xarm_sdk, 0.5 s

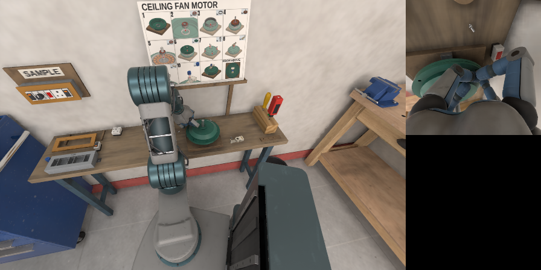R 176 -549 73, -15 -37 -91, -35 -85 40, 0, tips 0 11 143, 20 0 124, 0 29 159, -21 0 124. Base. Head -78 48. Camera -43 85 706, 14 -66 -74, -98 -21 0
arm.set_servo_cartesian([175.8, -549.4, 72.8, 156.2, 0.1, -22.3])
arm.set_gripper_position(0)
arm.move_thumb(0.0, 10.8, 142.8)
arm.move_index(20.5, 0.0, 124.2)
arm.move_middle(0.0, 28.7, 159.0)
arm.move_ring(-21.0, 0.0, 124.3)
base.move(0.0, 0.0, 0.0)
head.move(-77.9, 47.6)

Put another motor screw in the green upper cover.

arm.set_servo_cartesian([175.4, -549.4, 66.8, 156.1, 0.0, -22.3])
arm.move_thumb(0.0, 13.4, 140.4)
arm.move_index(20.7, 0.0, 124.4)
arm.move_middle(0.0, 19.7, 155.8)
arm.move_ring(-21.0, 0.0, 124.2)
base.move(-0.2, 0.0, 0.0)
head.move(-77.8, 47.6)
